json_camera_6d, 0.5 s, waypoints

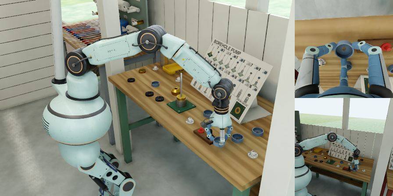R 315 184 1328, 6 87 49, 3 -49 87, 46, tips 0 -30 146, 27 16 146, -28 16 146. Base. Camera 880, -6 -87 -49
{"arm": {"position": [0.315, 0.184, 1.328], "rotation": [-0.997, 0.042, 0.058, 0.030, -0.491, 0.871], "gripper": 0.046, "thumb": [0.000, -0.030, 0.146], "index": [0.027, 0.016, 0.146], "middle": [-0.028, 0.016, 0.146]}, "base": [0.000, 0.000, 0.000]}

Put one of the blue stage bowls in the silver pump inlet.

{"arm": {"position": [0.275, 0.004, 1.381], "rotation": [-0.998, 0.039, 0.056, 0.030, -0.491, 0.871], "gripper": 0.032, "thumb": [0.000, -0.020, 0.143], "index": [0.015, 0.008, 0.142], "middle": [-0.016, 0.009, 0.142]}, "base": [0.000, 0.000, 0.000]}
